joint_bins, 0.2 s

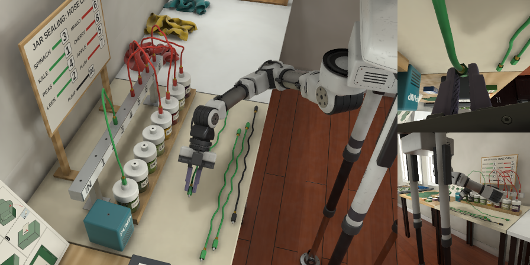R joints 58 66 -98 126 81 -58 145, 617 213 880, 4 68 -74, -98 -10 -14, 13. Torso joints 683. Base. Camera 381 1006 1896, 19 -70 -69, -97 -26 0

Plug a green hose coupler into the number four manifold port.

115 155 143 123 137 107 110 0 127 128 128 128
